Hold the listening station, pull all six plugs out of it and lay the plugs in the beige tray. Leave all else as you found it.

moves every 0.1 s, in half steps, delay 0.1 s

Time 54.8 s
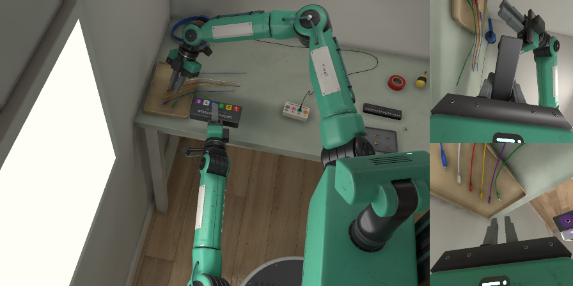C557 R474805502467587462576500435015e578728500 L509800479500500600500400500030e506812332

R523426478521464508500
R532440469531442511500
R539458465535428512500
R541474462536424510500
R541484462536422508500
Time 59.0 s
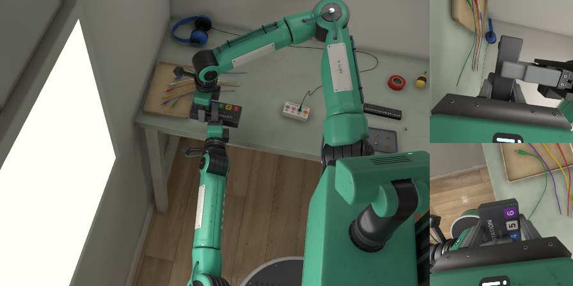C557 R501803477500600500521500598070e588722499 L509801479500500600500400500030e506812332

hold
hold
hold
L503496497502500499530
hold
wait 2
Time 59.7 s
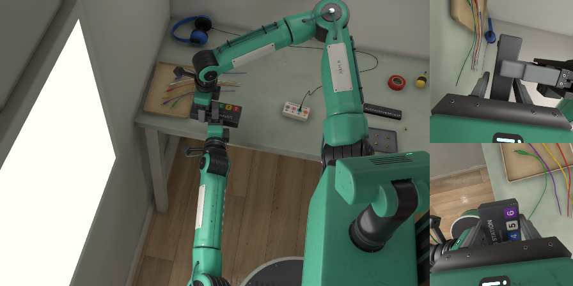C557 R501803477500600500521500598070e588722499 L510800479501500600499400500059e506812332

R502494506 L500498487
R503494522 L500498473e500516481
R505496542500504500500 L502498451e503534463
R509498564500510500500 L503498428e508548443
R517500576500522500500 L501498416e508550431
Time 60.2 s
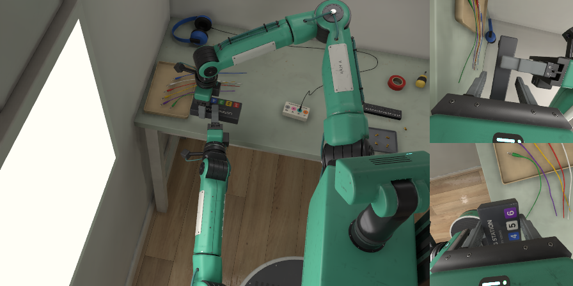C557 R501803482500600500522500598070e590724500 L509800474500500600499400500060e507817327

R524502578502534499500 L502498411
R532506578502544499500 L504498411e500534427
R537506579502552499500 L502498411e507534427
R539506578501554497500 L504498424
R539506578499554498500 L503498443
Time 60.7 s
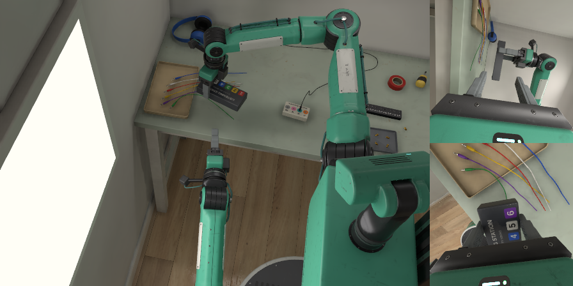C557 R508804505499600500554500584070e601735503 L509800450500500600500400500060e509829306

R539506578500554500500 L502498466
R539508578502556499500
R541508577501556497500 L501498497
R541508577501556497500
R543510577502556499500e513558500
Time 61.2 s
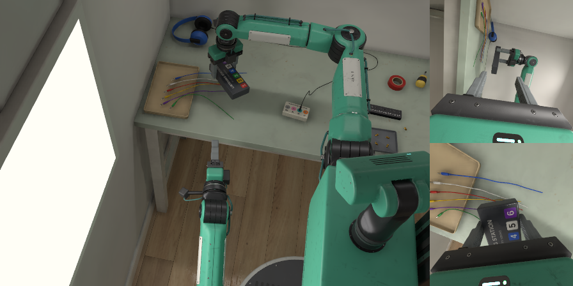C557 R518807527500600500589500546070e609751504 L509800442500500600500400500060e509831299

R544512576502556499500e511548496
R546514574500558500500e504526499
R541512573502558499500e498506501
R544516574502558499500e498496501
R546516574502558499500
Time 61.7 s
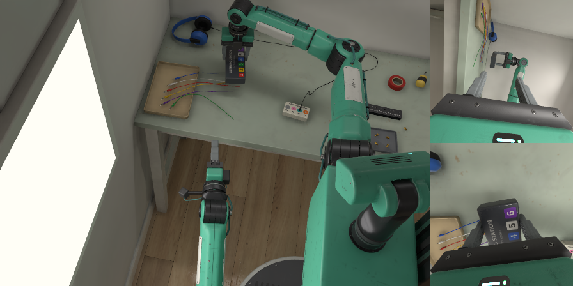C557 R529812549500600500600500494070e611764504 L509801442501500600500400500060e509831299

R548516573500558500500
R548516573500558500500e480416504
R543514566502552499500e466416504
R535518552502542499500e461446502
R523524535503530501500e465466500
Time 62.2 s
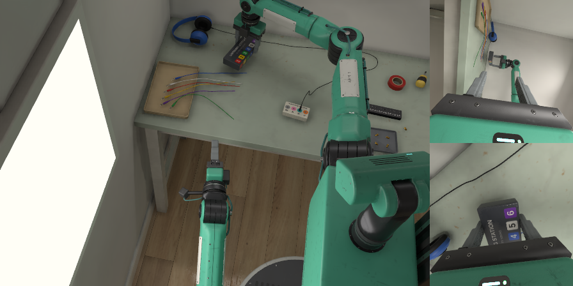C557 R541818569500600500582500443070e608750504 L509800442501500600500400500060e509831299

R514526517503516501500e473486502
R508520504
R505516496
R503510495
hold
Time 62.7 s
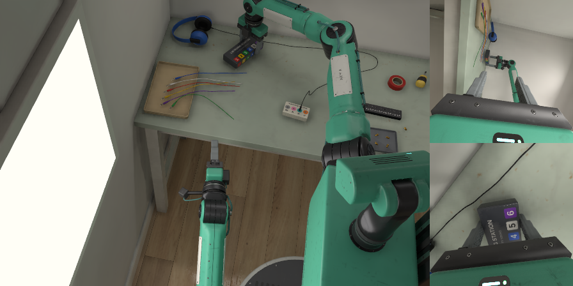C557 R544826575500600501573500432070e602747505 L509801442500500600500400500060e509831299

hold
hold
hold
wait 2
R504492492
hold
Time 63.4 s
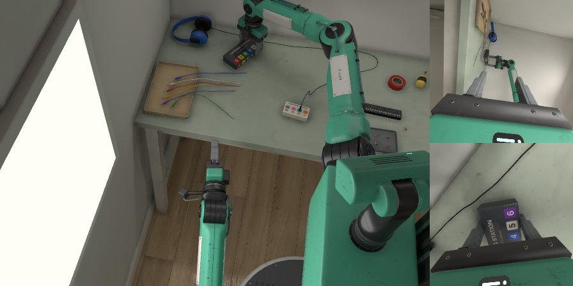C557 R544827575500600501573500432070e602747505 L509801442501500600500400500060e509831299

hold
hold
hold
R503494495500500500540 L501498497500500500540
L501498497500500500540
L501498497500500500540
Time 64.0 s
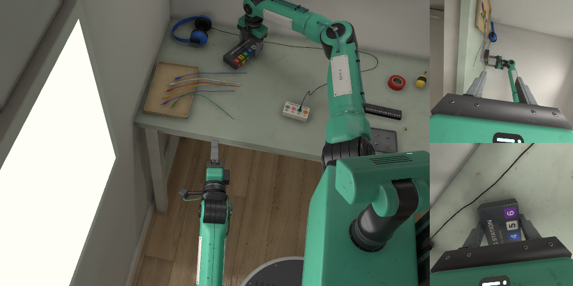C557 R544827574500600501573500432073e602747505 L509801442501500600499400500061e509831299

L501498497500500500527
hold
hold
R505486496
R505470494
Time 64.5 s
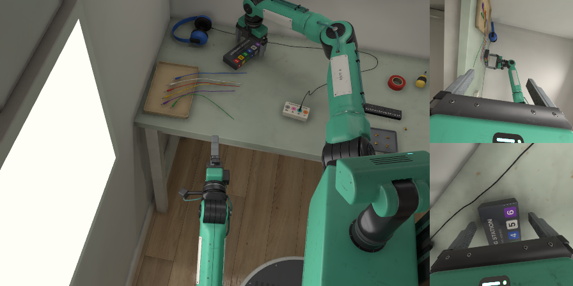C557 R544826574500600501573500432110e602747505 L509801442501500600499400500110e509831299

R502450493
R500428492
R494416479
R484416463
R478418450
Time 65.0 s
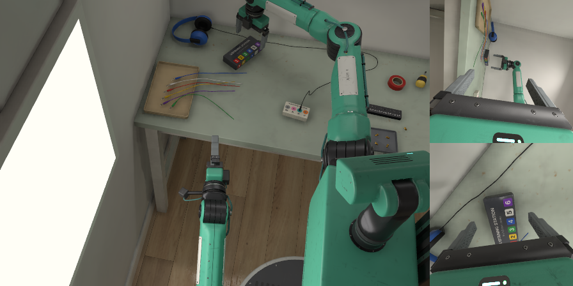C557 R543812573500600501573501432110e607748504 L509800442501500600499400500110e509831299

R474420443
R478432448
R488450460
R494470475e501478497
R500488487e501476497
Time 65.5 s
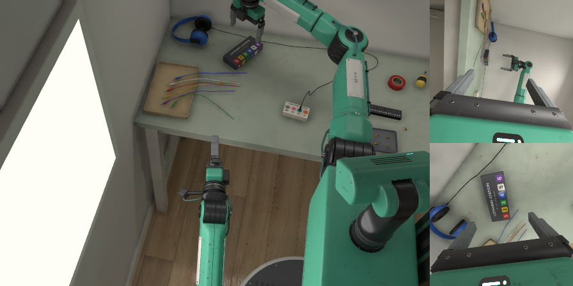C557 R537793561500600501573501432110e610751504 L509800442501500600499400500110e509831299

Re498490501
hold
hold
hold
hold
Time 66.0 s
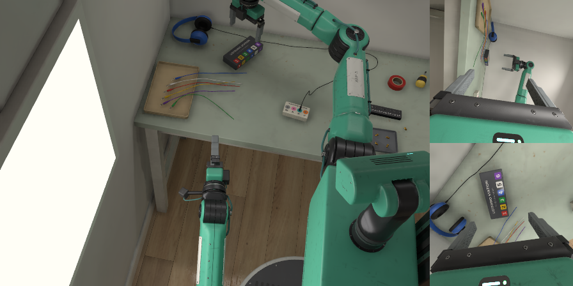C557 R536792560500600501573500432110e610749504 L509801442501500600499400500110e509831299

hold
R505498496
hold
hold
hold
hold
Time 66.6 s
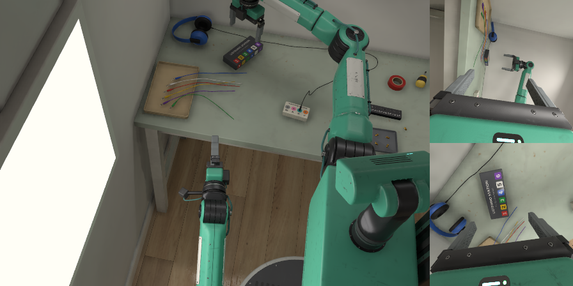C557 R536792561500600501573500432110e610749504 L509801442501500600499400500110e509831299

hold
hold
hold
hold
hold
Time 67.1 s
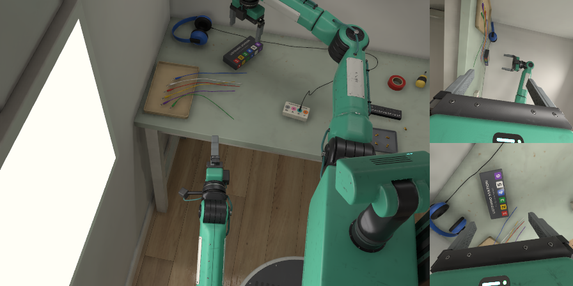C557 R536792560500600501573500432110e610749504 L509801442501500600499400500110e509831299

done
